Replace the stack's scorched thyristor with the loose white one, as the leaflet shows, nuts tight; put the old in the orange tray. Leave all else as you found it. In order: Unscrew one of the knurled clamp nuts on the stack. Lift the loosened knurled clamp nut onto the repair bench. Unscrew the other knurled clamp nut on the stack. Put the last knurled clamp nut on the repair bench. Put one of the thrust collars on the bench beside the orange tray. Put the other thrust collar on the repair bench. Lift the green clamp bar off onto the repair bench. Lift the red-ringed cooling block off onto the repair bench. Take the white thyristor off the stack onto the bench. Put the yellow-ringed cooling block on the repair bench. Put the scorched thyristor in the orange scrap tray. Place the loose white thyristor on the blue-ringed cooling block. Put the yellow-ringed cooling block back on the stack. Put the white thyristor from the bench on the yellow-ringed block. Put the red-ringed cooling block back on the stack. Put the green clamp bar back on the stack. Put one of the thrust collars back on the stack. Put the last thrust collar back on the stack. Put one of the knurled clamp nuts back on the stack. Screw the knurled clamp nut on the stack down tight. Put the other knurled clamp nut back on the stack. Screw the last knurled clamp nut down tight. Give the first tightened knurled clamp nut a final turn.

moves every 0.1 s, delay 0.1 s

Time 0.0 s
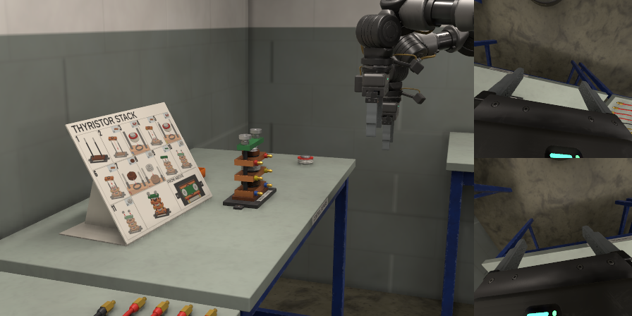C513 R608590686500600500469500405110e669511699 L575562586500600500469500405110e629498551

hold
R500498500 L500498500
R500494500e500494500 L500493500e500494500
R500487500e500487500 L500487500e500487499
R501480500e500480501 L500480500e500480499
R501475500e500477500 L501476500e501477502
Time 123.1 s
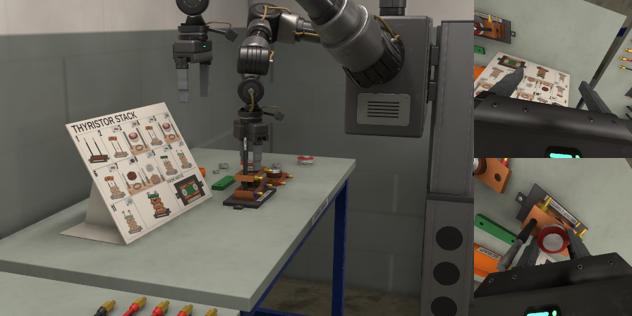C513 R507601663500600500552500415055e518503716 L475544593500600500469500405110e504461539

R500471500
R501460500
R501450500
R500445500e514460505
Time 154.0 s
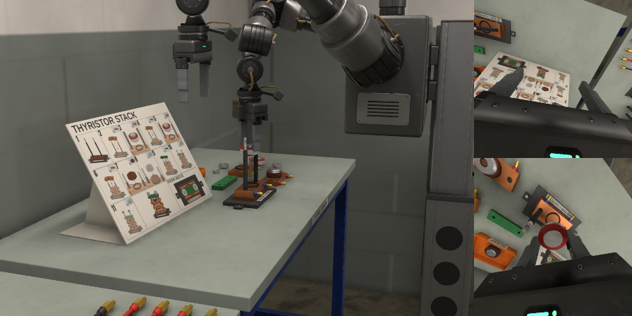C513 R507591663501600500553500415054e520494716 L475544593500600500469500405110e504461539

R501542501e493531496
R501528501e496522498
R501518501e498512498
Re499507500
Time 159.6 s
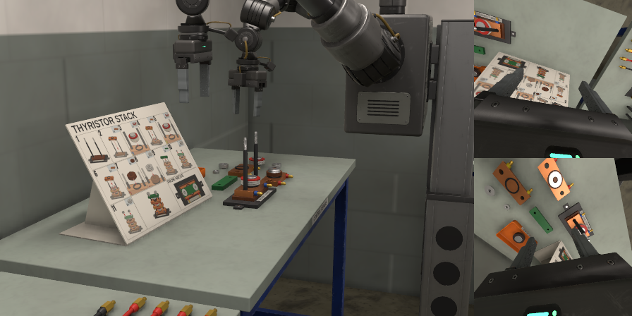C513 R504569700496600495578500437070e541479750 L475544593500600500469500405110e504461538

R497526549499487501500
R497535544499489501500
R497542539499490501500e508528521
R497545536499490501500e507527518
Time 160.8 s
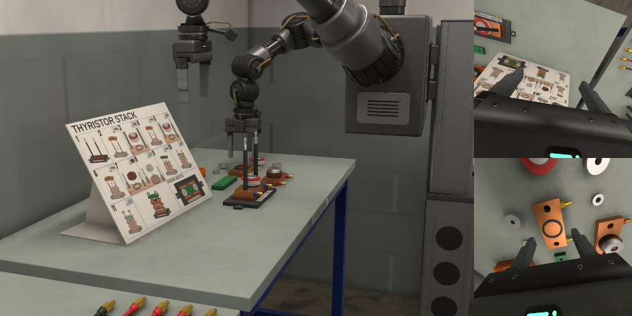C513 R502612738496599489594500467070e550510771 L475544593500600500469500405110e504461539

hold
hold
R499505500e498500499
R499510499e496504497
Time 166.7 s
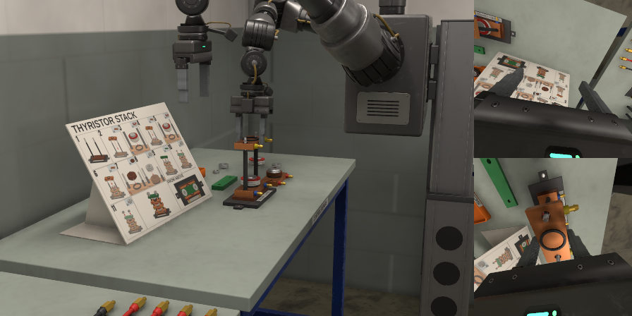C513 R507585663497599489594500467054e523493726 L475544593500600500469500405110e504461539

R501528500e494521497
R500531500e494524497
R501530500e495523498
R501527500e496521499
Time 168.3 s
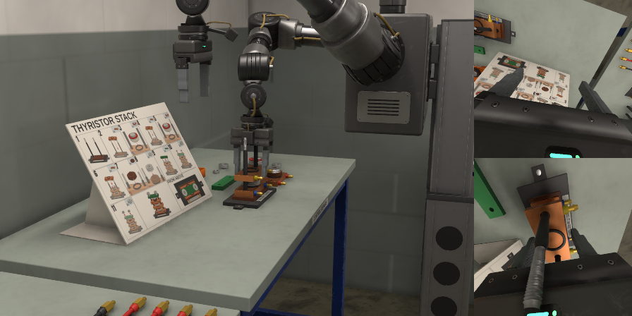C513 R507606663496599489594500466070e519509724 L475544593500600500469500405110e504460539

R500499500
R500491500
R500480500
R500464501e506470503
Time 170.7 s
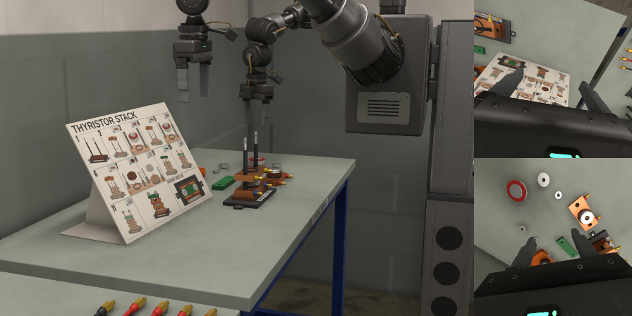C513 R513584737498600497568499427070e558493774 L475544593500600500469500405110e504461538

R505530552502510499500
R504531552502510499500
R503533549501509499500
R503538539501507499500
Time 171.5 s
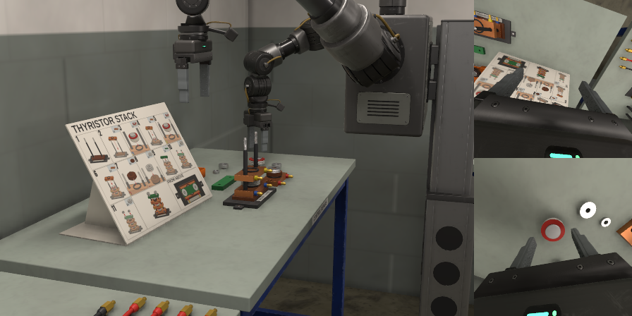C513 R515611767500600500552500415070e566511782 L475544593500600500469500405110e504461539

hold
hold
hold
hold
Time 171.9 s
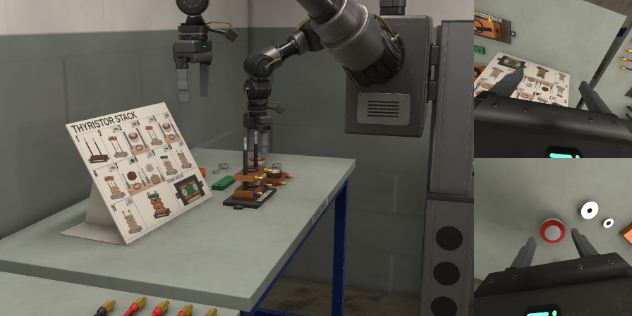C513 R515612766500600500552500415070e565511782 L475544593500600500469500405110e504461539

R500505500
R499511500
R499517500
R499519499
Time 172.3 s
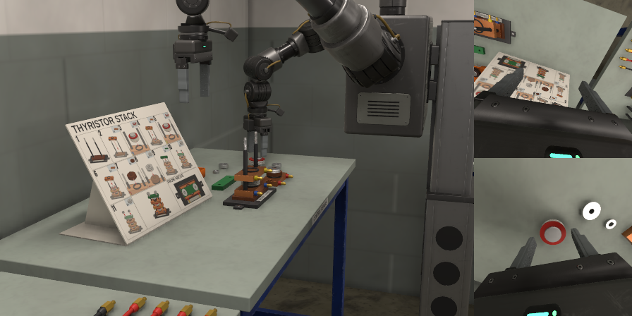C513 R515615766500600500552500415070e565513782 L475544593500600500469500405110e504461539

R500519499
R500515500
R500508500
hold
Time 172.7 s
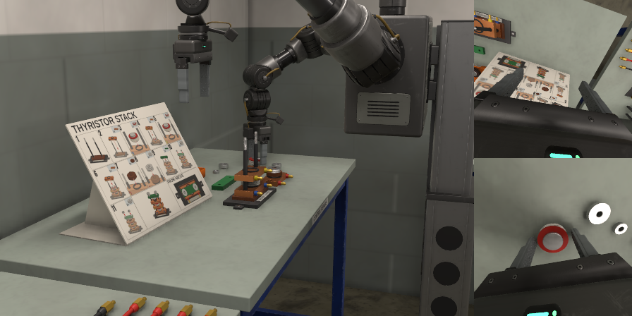C513 R514622766500600500552500415070e563517781 L475544593500600500469500405110e504461539

hold
R501500500500500500460
R501500500500500500460
R500500500500500500460
R500500500
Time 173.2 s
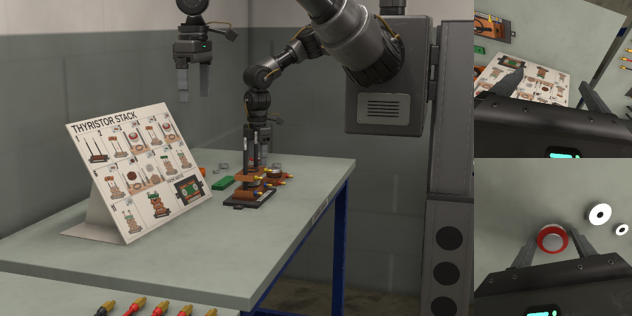C513 R515622766500600500552500415062e563518781 L475544593500600500469500405110e504461539

R500500500500500500460
R500500500500500500490
R500500500500500500490
R500500500500500500490
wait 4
R500491500
R500480500
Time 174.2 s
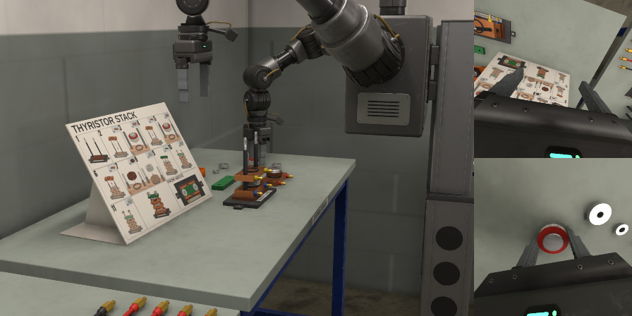C513 R515622766500600500552500415055e563518781 L475544593500600500469500405110e504461539

R499463499
R500451497e507470501
R499445487e504466498
R499448476e500468495
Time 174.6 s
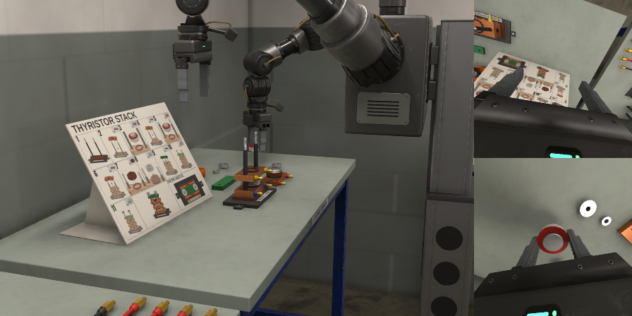C513 R514607766500600500552500415055e566511782 L475544593500600500469500405110e504461539

R497456463
R496462455
R496466450
R496467449e480475481
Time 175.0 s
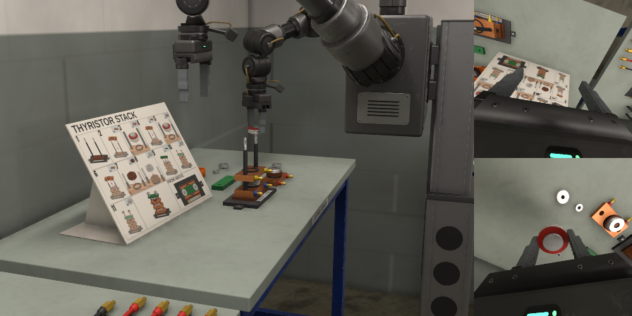C513 R513591751500600500552500415055e564500779 L475544593500600500469500405110e504461539

R497467448e479466475
R497467449e480465473
R497467448e480470472
R496470448e479476471
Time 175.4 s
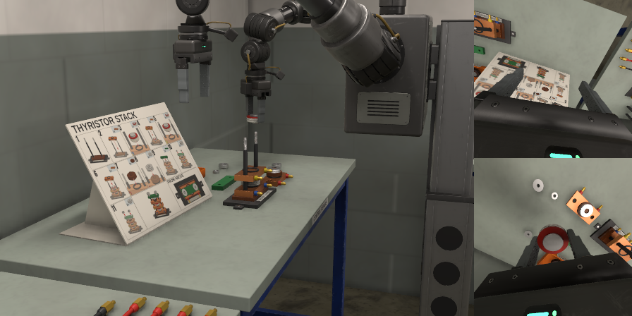C513 R512578731500600500552500415055e556488770 L475544593500600500469500405110e504461539

R496474446e477479468
R496481445e475484466
R496487442e472488462
R496493441e471492459
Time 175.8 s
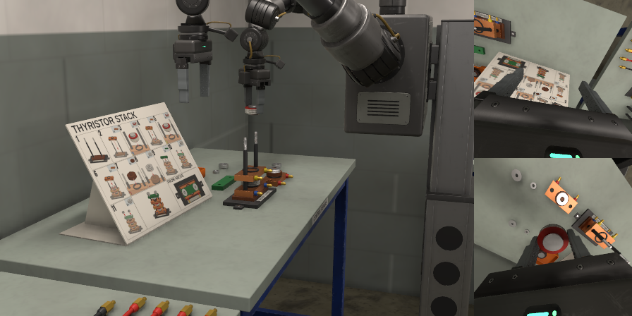C513 R511569710500600500552500415055e547480758 L475544593500600500469500405110e504461539

R496497440e471495457
R496499441e473497455
R496499440e474498452
R496499442e477500452
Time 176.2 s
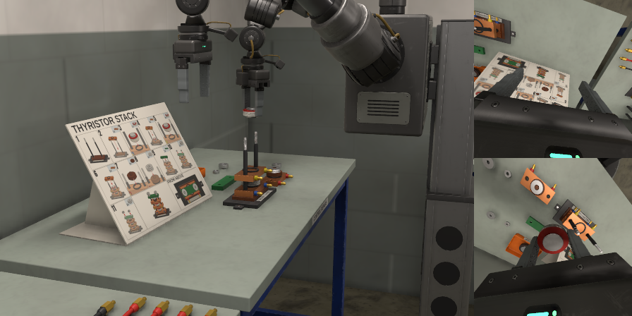C513 R509568687500600500552500415055e536477741 L475544593500600500469500405110e504460539

R496501444e480501452
R497506451e483505457
R498520466e484515469
R499535483e484525483
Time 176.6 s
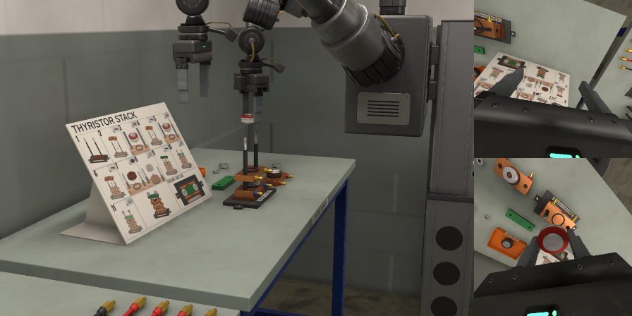C513 R508569666500600500552500415055e528478722 L475544592500600500469500405110e504461539

R499549495e483535492
R499555500
R500551501
R501543501
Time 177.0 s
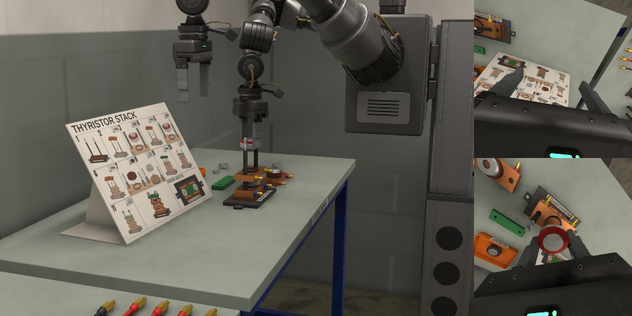C513 R507589663500600500552500415055e521490717 L475544593500600500469500405110e504460539

R501528501
R501516501
R501507500
hold
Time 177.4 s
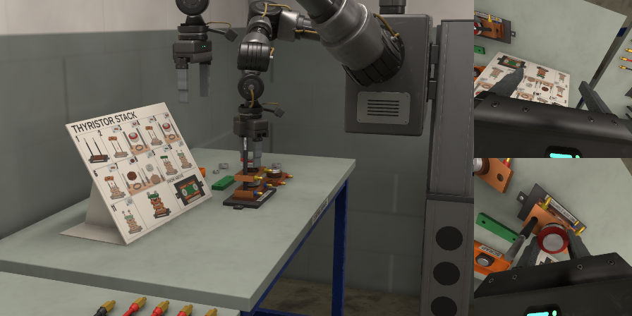C513 R507599663500600500552500415055e518501716 L475544593500600500469500405110e504460539

hold
hold
R500500500
R500502501
R500504501
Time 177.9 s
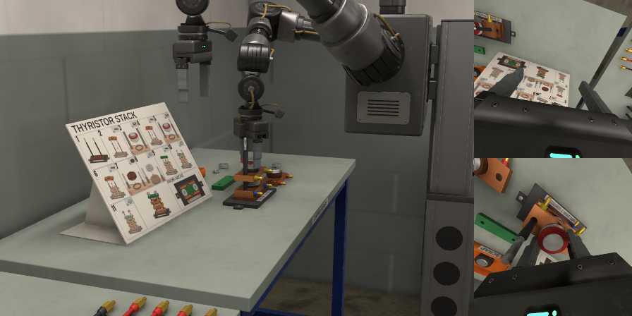C513 R507600663500600500552500415055e518502716 L475544593500600500469500405110e504460539

R500504500
R500502500
hold
hold
R500500500500500500515
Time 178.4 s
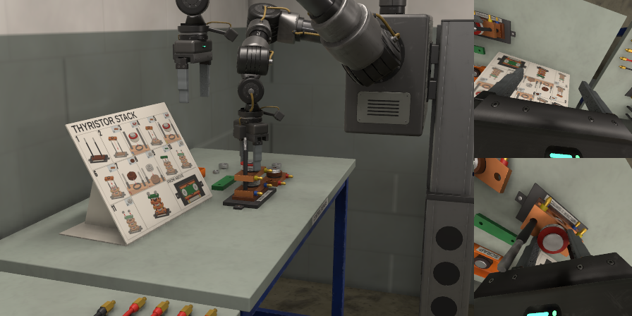C513 R507602663500600500552500415055e518503716 L475544593500600500469500405110e504460539

hold
hold
hold
R501495500
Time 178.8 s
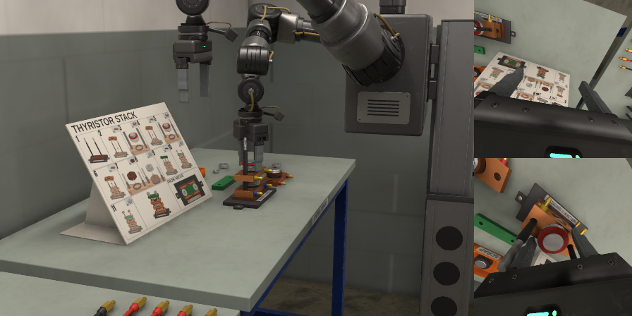C513 R507602663500600500553500415070e518503716 L475544593500600500469500405110e504460539

R501487500
R500474500
R500460500
R500449500
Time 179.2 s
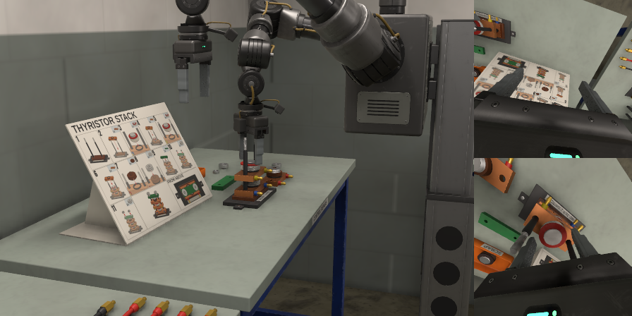C513 R507595663500600500553500415070e519500717 L475544593500600500469500405110e504460539

R501444500
R503448504500499500500
R504458510500496500500
R509472523500490500500
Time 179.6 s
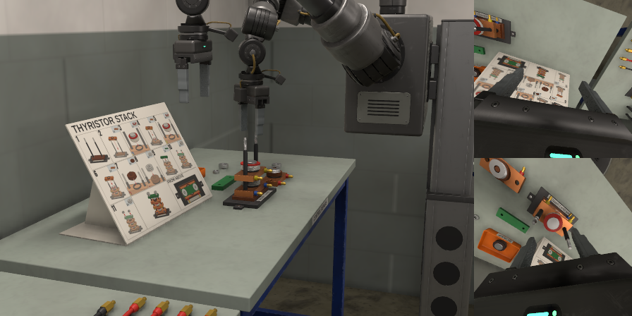C513 R508574664499600500553500415070e523485719 L475544592500600500469500405110e504460539

R515487537500484499500e519485534
R520496549500480499500
R522500553500478500500
R522500554500477500500
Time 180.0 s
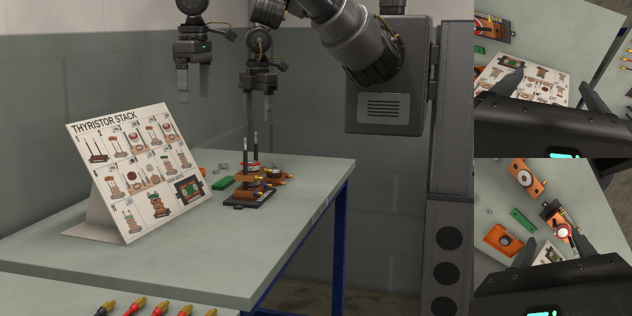C513 R514569679500600499570500429070e531479732 L475544592500600500469500405110e504461539

R522500554501477500500
R521505552501478499500
R520514549501479499500e527511542
R517528540500483500500e519520534
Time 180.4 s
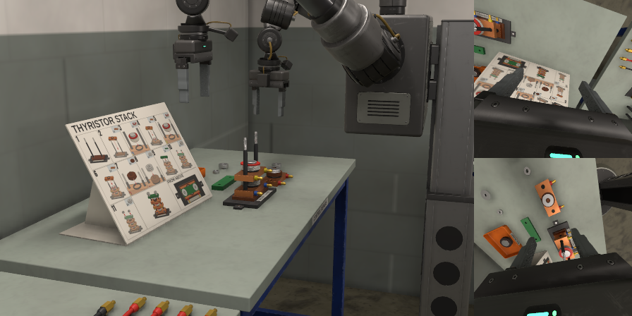C513 R522570700500600500589500454070e542480752 L475544593500600500469500405110e504461538

R512542527500489500500
R506552515500494500500
R502557506
R500555501
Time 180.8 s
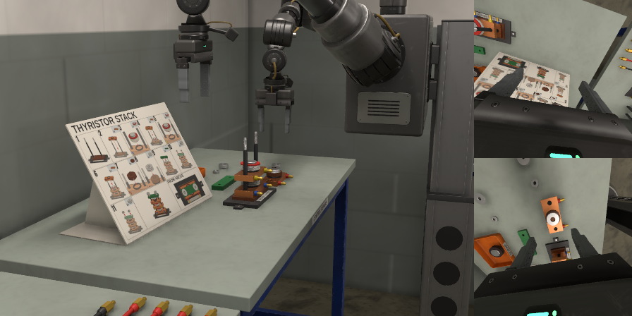C513 R526587710500600499595500468070e546491763 L475544593500600500469500405110e504461538

R500552499e485540495
R500541500
R500528500
R500515500
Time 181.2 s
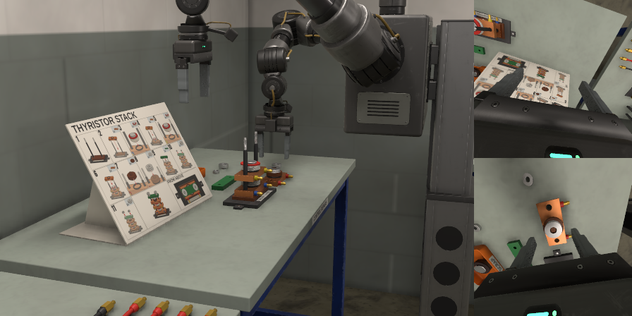C513 R526606710500600500595500468070e540507762 L475544593500600500469500405110e504461539

R500506499
hold
hold
hold
R500507500
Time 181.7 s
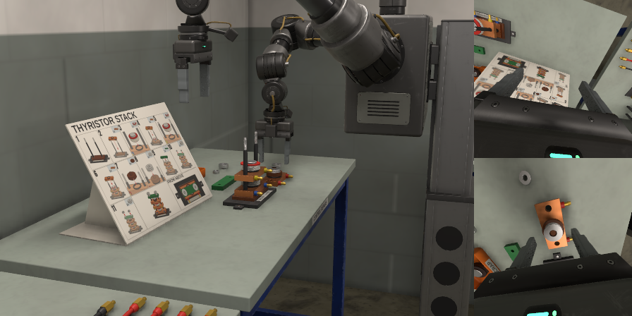C513 R526609710500600500595500468070e540511762 L475544593500600500469500405110e504461539

R500516500
R501524499
R501526499
R500526500
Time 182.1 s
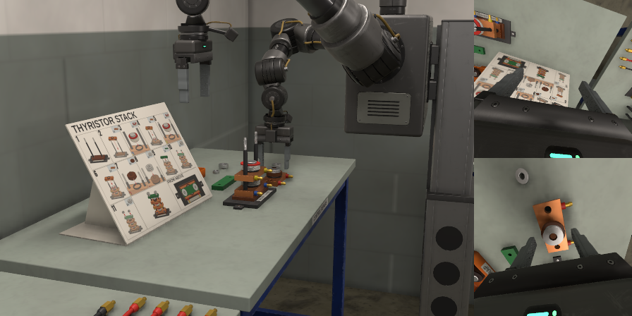C513 R526614710500600500595500468070e539515762 L475544593500600500469500405110e504461539

R500521500
R500513500
hold
hold
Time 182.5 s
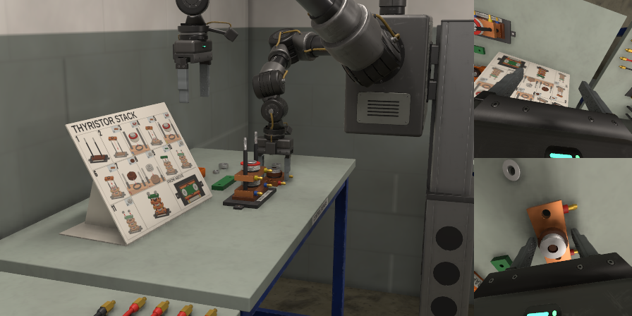C513 R526622710500600500595500468070e538522761 L475544593500600500469500405110e504461539

R500499500501500500460
R500500500501500500460
R500500500500500500460
R500500500500500500460
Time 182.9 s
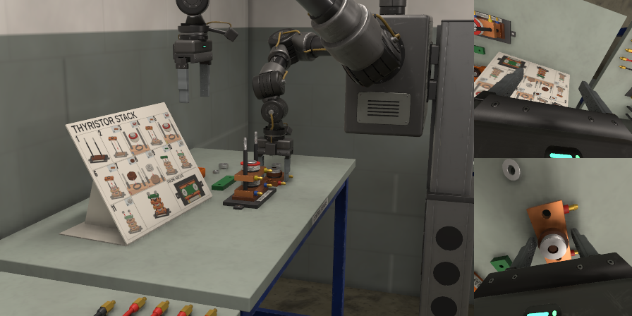C513 R526622710500600500595500468064e538522761 L475544593500600500469500405110e504461539

R500500500500500500460
R500500500500500500490
R500500500500500500490
R500500500500500500490
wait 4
R500491500
R500480500
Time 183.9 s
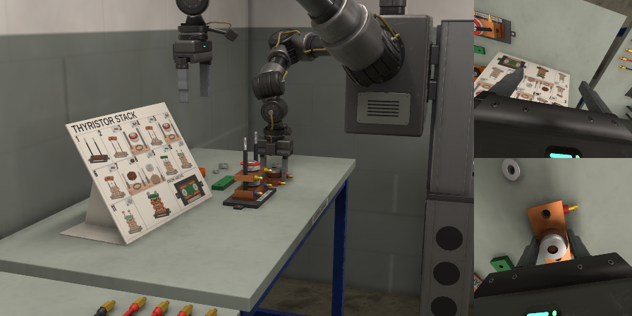C513 R526622710500600500595500468054e538522761 L475544593500600500469500405110e504461539

R500463500e502468501
R500447499e505455503
R500439499e508450502
R500436499e512450502
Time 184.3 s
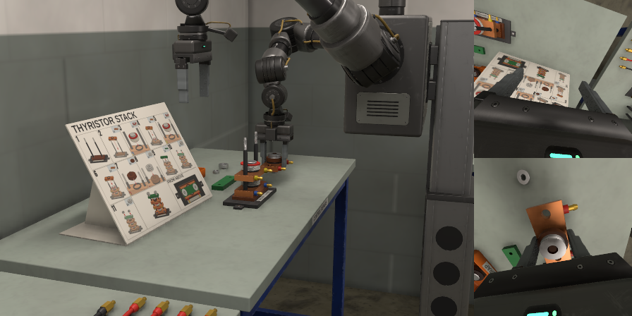C513 R526608710500600500595500468054e539513761 L475544593500600500469500405110e504461539

R501439500e514452500
R500439499e517452500
R498440496e516453496
R495442489e512456490
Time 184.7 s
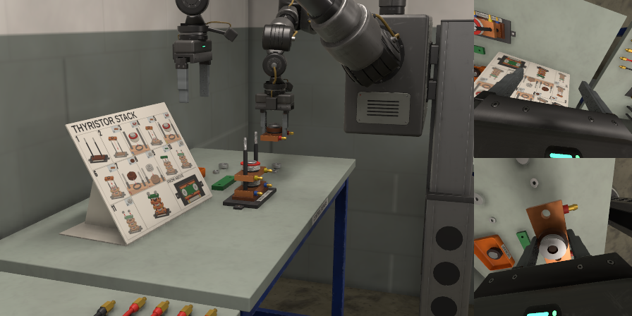C513 R526585710500600500595500468054e544494762 L475544593500600500469500405110e504461539

R490454474e498464478
R484466460e484473465
R479482450e473484456
R477491446e470492451
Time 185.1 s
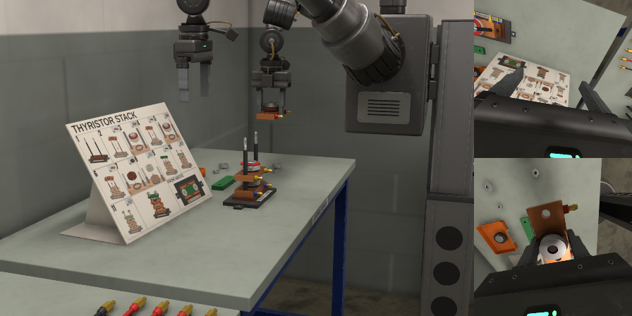C513 R522569699500600500595500468054e544480755 L475544593500600500469500405110e504460539

R477497445e470497449
R479497446e474498449
R480497446499501500500e477499449
R481499449e481502451
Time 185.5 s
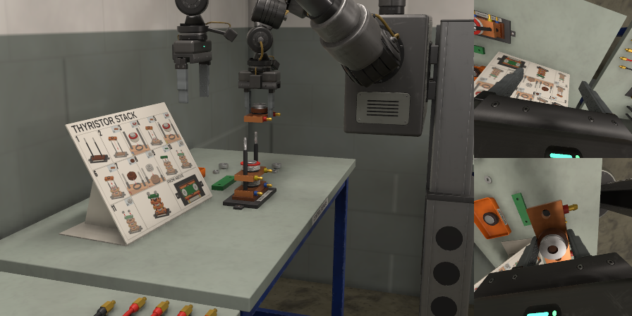C513 R513568678500600500595500468054e532478735 L475544593500600500469500405110e504460539

R484506460e484507461
R489514475500500501500e488510474
R495515489
R499512498
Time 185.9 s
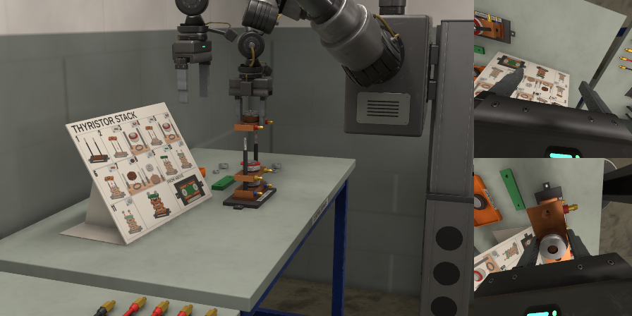C513 R507573663500600500594500467054e525481719 L475544592500600500469500405110e504461539

R501504501
hold
R501497500
hold
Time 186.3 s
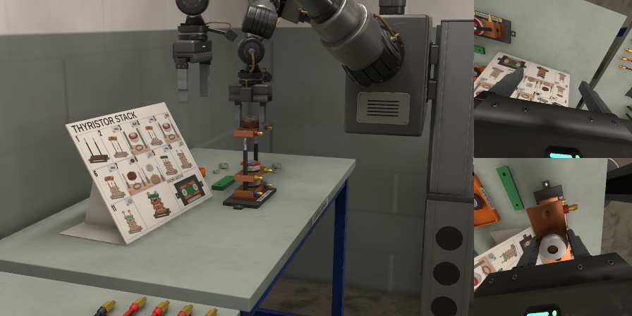C513 R507575663500600500594500467054e524483718 L475544593500600500469500405110e504461539

hold
R501501501
R501506501
R501512500
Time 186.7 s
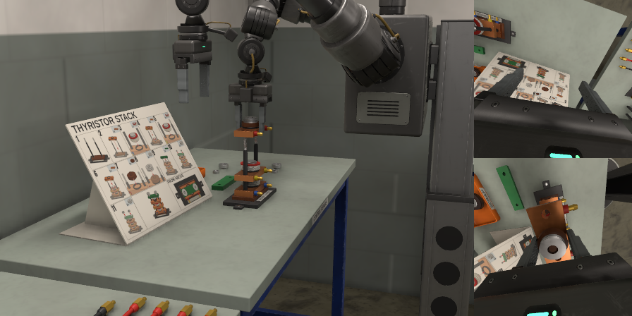C513 R507576663500600500594500467054e524484718 L475544593500600500469500405110e504461539

R500515500
R500516500
R501516500
R501516500
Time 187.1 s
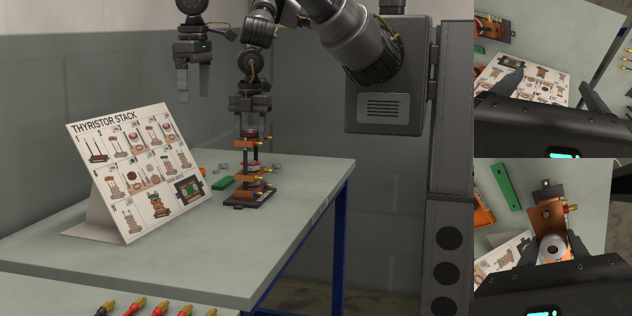C513 R507583663500600500594500467054e522489718 L475544593500600500469500405110e504461539

R501517500
R501518500
R501520500
R501515500
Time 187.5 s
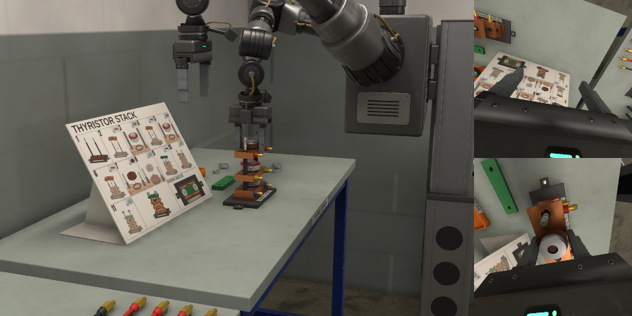C513 R507591663500600500594500467054e520495717 L475544593500600500469500405110e504461539

R501509500e498506497
Re500500498
R501498500
hold
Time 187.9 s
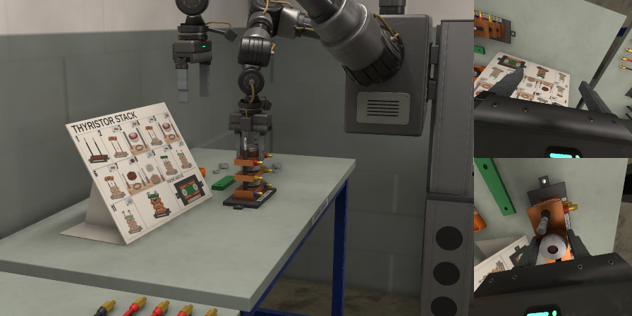C513 R507595663500600500594500467054e519498716 L475544593500600500469500405110e504461539

hold
R500500500500500500516
hold
hold
hold
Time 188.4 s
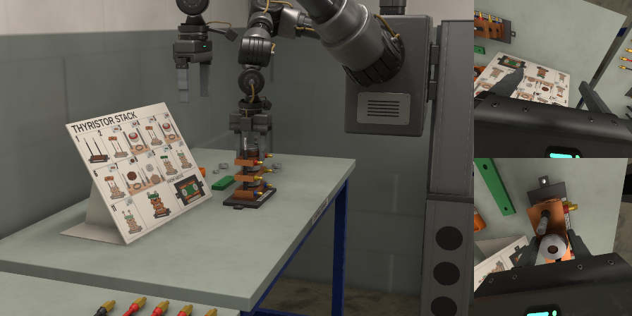C513 R507595663500600500594500467063e519498716 L475544593500600500469500405110e504461539

hold
hold
R501499500
R501492500
R501482500
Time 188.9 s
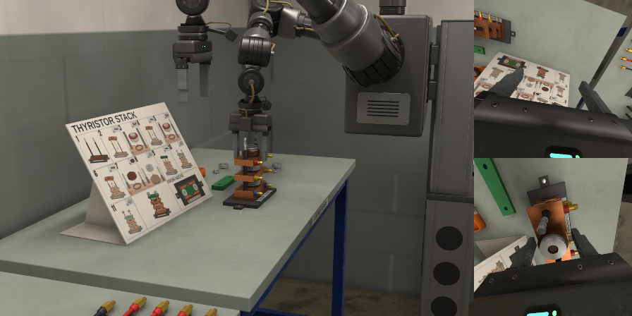C513 R507595663500600500594500467070e519498716 L475544593500600500469500405110e504461539

R500467500
R500456500e511465503
R499450501e514461504
R498451504e515465506
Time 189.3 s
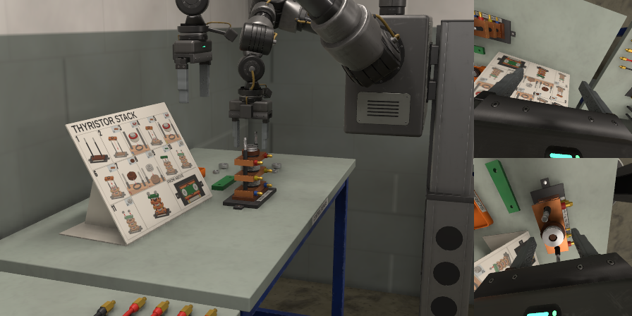C513 R507584663500600500594500467070e521490717 L475544593500600500469500405110e504461539

R493464515e514476513
R486479527e512486521
R480492540e511495527
R476498548e511499530
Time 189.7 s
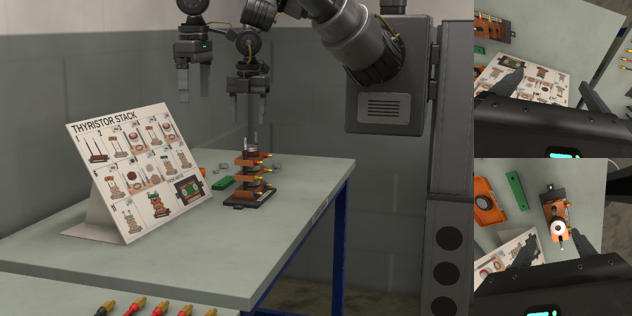C513 R505570668500600500594500467070e527479722 L475544592500600500469500405110e504461539

R474500551
R474500551500500500480
R476502547
R479507541
